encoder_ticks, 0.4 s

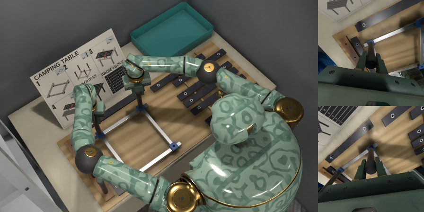R joints 100 -11 -99 36 -114 105 37, 585 38 174, 0 0 -100, -40 -92 0, 25. L joints 110 34 -114 70 -102 93 -32, 590 261 173, 0 0 -100, -61 -80 0, 25. Torso joints 325. Base. Camera -181 475 1557, 41 -29 -86, -62 -79 -3
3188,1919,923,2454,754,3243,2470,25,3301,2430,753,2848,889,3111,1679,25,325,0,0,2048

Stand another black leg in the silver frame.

3162,1917,995,2445,658,3284,3028,15,3311,2423,728,2848,908,3091,1092,15,326,0,0,2048
